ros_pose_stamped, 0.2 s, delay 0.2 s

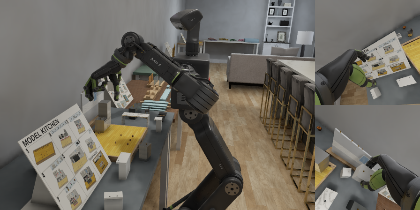R 481 -190 221, 1 -1 -100, 100 3 1, 45, tips 15 16 124, 24 76 125, 7 76 125, -10 43 56, -22 42 51. L 300 498 317, -1 0 -100, -98 -17 1, 73, tips 15 -3 125, 24 -91 126, 7 -91 125, -10 -40 66, -22 -39 60. Base. Camera -49 1505 598, 15 -95 -28, -99 -16 4
right_pose: {position: {x: 0.4812, y: -0.1902, z: 0.2205}, orientation: {x: 0.696, y: 0.718, z: -0.001, w: 0.004}}
right_gripper: {position: 0.0446}
right_thumb: {thumb_x: 0.0150, thumb_y: 0.0160, thumb_z: 0.1243}
right_index: {index_x: 0.0237, index_y: 0.0755, index_z: 0.1252}
right_middle: {middle_x: 0.0067, middle_y: 0.0757, middle_z: 0.1250}
right_ring: {ring_x: -0.0100, ring_y: 0.0425, ring_z: 0.0559}
right_little: {little_x: -0.0219, little_y: 0.0420, little_z: 0.0506}
left_pose: {position: {x: 0.3002, y: 0.4984, z: 0.3172}, orientation: {x: 0.766, y: -0.643, z: -0.004, w: 0.001}}
left_gripper: {position: 0.0733}
left_thumb: {thumb_x: 0.0151, thumb_y: -0.0027, thumb_z: 0.1246}
left_index: {index_x: 0.0238, index_y: -0.0912, index_z: 0.1257}
left_middle: {middle_x: 0.0067, middle_y: -0.0908, middle_z: 0.1254}
left_ring: {ring_x: -0.0101, ring_y: -0.0400, ring_z: 0.0660}
left_little: {little_x: -0.0215, little_y: -0.0388, little_z: 0.0595}
base: {forward: 0.0000, left: 0.0000, turn_left: 0.000}

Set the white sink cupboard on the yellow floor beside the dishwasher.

right_pose: {position: {x: 0.4799, y: -0.0695, z: 0.2195}, orientation: {x: 0.700, y: 0.714, z: 0.002, w: 0.001}}
right_gripper: {position: 0.0301}
right_thumb: {thumb_x: 0.0162, thumb_y: 0.0377, thumb_z: 0.1203}
right_index: {index_x: 0.0225, index_y: 0.0639, index_z: 0.1232}
right_middle: {middle_x: 0.0063, middle_y: 0.0649, middle_z: 0.1220}
right_ring: {ring_x: -0.0104, ring_y: 0.0421, ring_z: 0.0565}
right_little: {little_x: -0.0215, little_y: 0.0420, little_z: 0.0505}
left_pose: {position: {x: 0.3008, y: 0.4991, z: 0.3168}, orientation: {x: 0.766, y: -0.643, z: -0.003, w: 0.001}}
left_gripper: {position: 0.0730}
left_thumb: {thumb_x: 0.0150, thumb_y: -0.0028, thumb_z: 0.1246}
left_index: {index_x: 0.0238, index_y: -0.0910, index_z: 0.1257}
left_middle: {middle_x: 0.0059, middle_y: -0.0915, middle_z: 0.1254}
left_ring: {ring_x: -0.0101, ring_y: -0.0399, ring_z: 0.0660}
left_little: {little_x: -0.0213, little_y: -0.0388, little_z: 0.0596}
base: {forward: -0.0001, left: 0.0000, turn_left: 0.000}
